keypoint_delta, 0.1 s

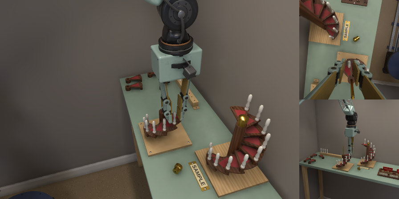R 53 476 503, 0 100 0, -96 0 -27, 26. Base. Camera 652, -4 63 78, 100 7 0

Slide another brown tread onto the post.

R500488500 B500500500
